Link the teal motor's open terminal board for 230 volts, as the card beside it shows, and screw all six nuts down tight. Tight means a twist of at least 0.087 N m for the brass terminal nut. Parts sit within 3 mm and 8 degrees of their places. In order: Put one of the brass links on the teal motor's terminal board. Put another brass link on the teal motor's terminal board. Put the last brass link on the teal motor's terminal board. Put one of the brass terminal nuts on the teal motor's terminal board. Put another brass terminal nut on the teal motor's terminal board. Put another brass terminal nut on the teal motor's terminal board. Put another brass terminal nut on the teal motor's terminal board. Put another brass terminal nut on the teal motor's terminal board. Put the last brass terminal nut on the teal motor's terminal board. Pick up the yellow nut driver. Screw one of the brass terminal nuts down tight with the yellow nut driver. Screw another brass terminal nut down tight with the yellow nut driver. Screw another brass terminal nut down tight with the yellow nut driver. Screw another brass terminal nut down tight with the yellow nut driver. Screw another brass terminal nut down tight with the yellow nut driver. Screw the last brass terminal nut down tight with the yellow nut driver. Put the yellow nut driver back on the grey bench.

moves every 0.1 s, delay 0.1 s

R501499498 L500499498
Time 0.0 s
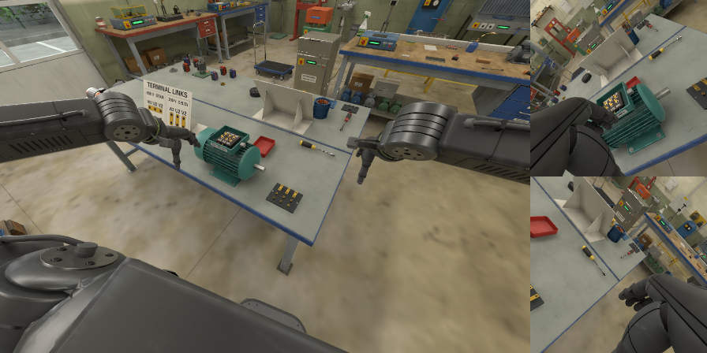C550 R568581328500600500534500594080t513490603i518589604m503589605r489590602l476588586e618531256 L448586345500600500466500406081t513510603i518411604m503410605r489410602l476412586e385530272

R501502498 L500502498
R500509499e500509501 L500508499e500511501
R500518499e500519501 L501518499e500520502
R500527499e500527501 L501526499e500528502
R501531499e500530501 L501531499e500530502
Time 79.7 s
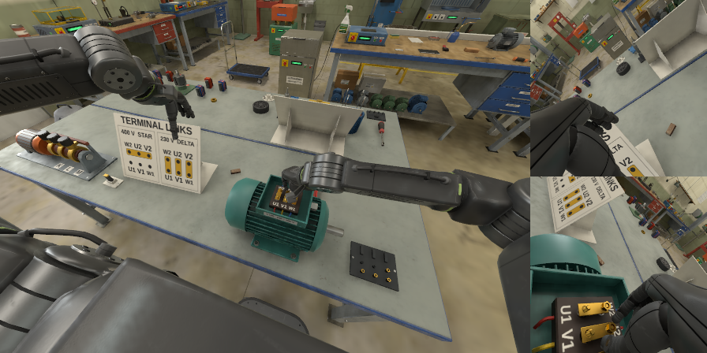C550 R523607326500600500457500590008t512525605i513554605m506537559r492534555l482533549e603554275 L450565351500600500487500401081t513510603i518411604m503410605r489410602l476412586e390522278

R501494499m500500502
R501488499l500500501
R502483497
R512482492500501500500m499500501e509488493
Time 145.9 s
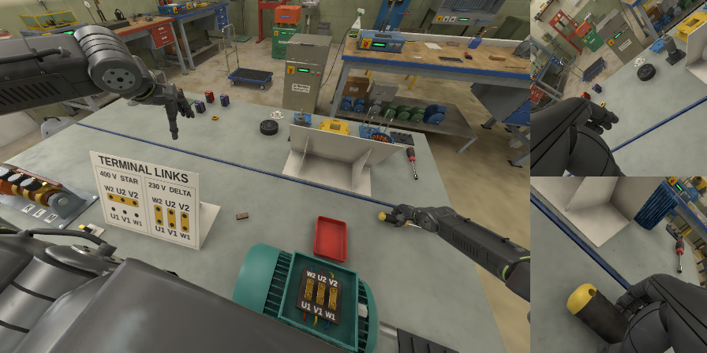C550 R636662329498600495533505594032t513517604i518561605m503562605r490562602l477563592e620577246 L450565351500600500487500401081t513510603i518411604m503410605r489410602l476412586e389522278

Rt499503500i500495500m500495500r500495500l500495500
Rt499499500i500501500m500495500r500495500l500495500
Ri500501500m500498500r500495500l500495500
Rt500505499i500497499m500500499r500496500l500497500
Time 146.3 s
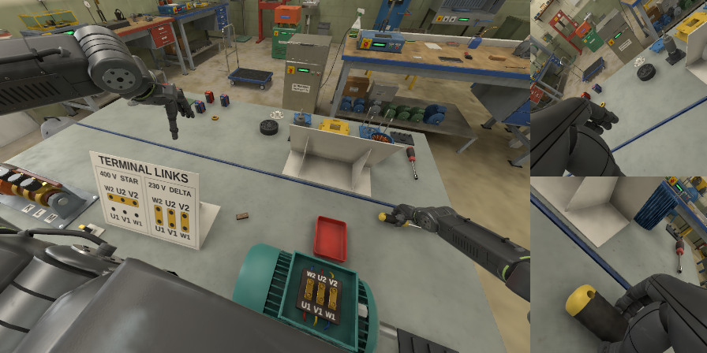C550 R636662329498600495533505594029t513517604i518560606m503557605r490556602l477557592e620577246 L450565351500600500487500401081t513510603i518411604m503410605r489410602l476412586e389522278

Rt501510499i500494499
Rr500499499
Rm500498500r500498499
Rm500498500
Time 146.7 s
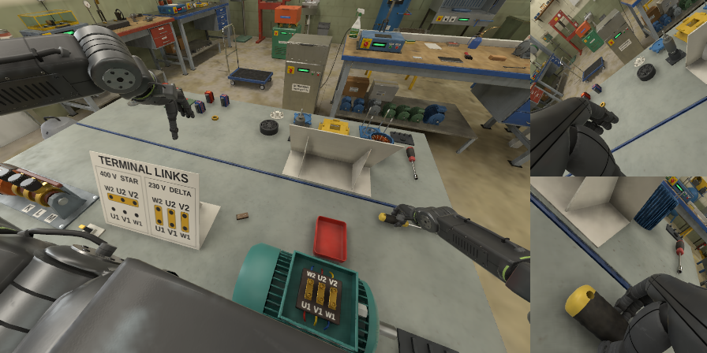C550 R636662329498600495533506594027t513518605i518558605m503558605r490555602l477554592e620577246 L450565351500600500487500401081t513510603i518411604m503410605r489410602l476412586e389522278

Rr500499500
hold
hold
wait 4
R499495499499500498500
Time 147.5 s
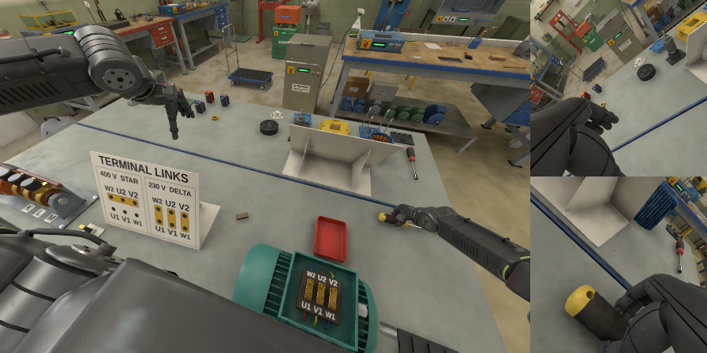C550 R636662329498600495533506594027t513518605i518558605m503557605r490556603l477554592e620577246 L450565351500600500487500401081t513510603i518411604m503410605r489410602l476412586e389522278

R500489499498500495500
R501479498497500491500
R502471498496500487500e508482498
R506463497495500483500
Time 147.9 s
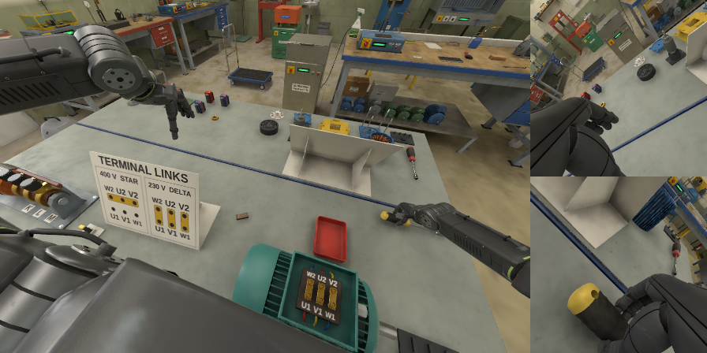C550 R637658328505600492533506594027t513518605i518558605m503558605r490556603l477554592e621575245 L450565351500600500487500401081t513510603i518411604m503410605r489410602l476412586e389522278

R509459496494500480500
R514458494493500479500
R517460493493500479500
R521463492492500479500m500497499r500499499
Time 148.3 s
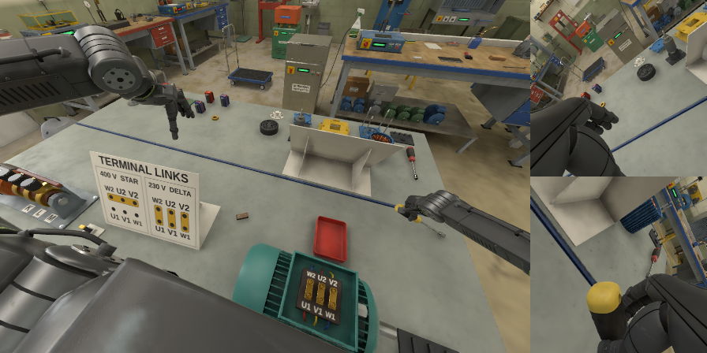C550 R640646327524596487534505594027t513519605i518558605m503558605r490555602l477554592e624568244 L450565351500600500487500401081t513510603i518411604m503410605r489410602l476412586e389522278

R522467492493500480500
R522472492493500482500
R521478492494501485500
R517485493496501488500
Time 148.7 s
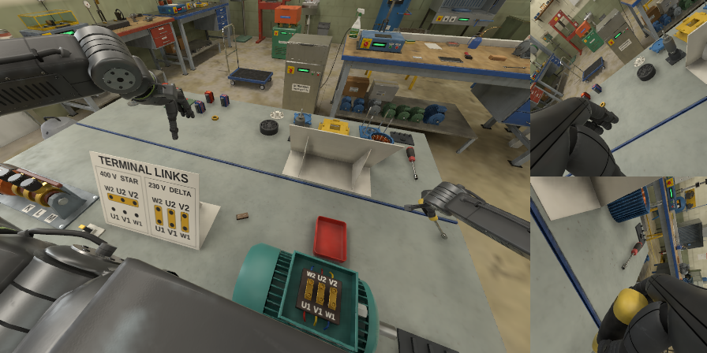C550 R649633324548585478535504593026t513519605i518558605m503558605r490553601l477554592e625563243 L450565351500600500487500401081t513510603i518411604m503410605r489410602l476412586e389522278

R512489494497500492500
R507494496498500495500
hold
hold
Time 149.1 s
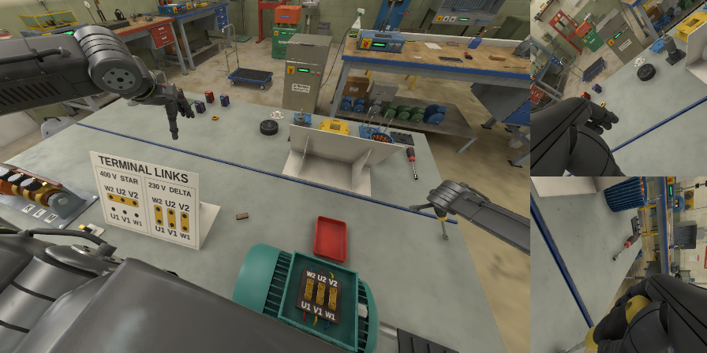C550 R653630323555580475536504593026t513519605i518558605m503558605r490553601l477554592e626562242 L450565351500600500487500401081t513510603i518411604m503410605r489410602l476412586e389522278

hold
Rt501510498i499494499m500497499
Rt501519494i499489497m500494497r500499500
Rt503528489i499484495m501492496r500498500
Rm501491497
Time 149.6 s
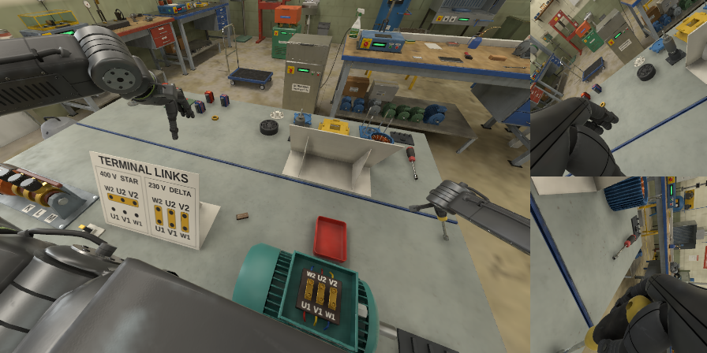C550 R654630322556579475536504593026t513519605i518558605m503558605r490553601l477554592e626562243 L450565351500600500487500401081t513510603i518411604m503410605r489410602l476412586e389522278

Rt502528490i499481495m501490497r500498500l500498500
Ri499481494m500489497r500498500
hold
R499499499t501524491i499483495m500491497r500498500
